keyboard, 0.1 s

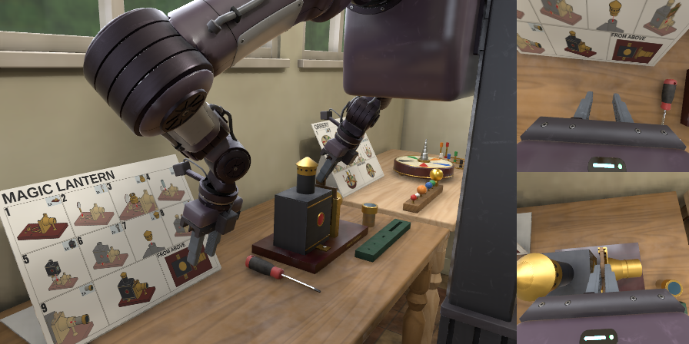R 181 304 1142, -40 87 29, 60 0 80, 7. L -100 357 758, -24 95 21, 59 -3 80, 37. Base. Camera 1292, 0 25 97, 100 -2 0

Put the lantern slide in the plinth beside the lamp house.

R> f6 x7
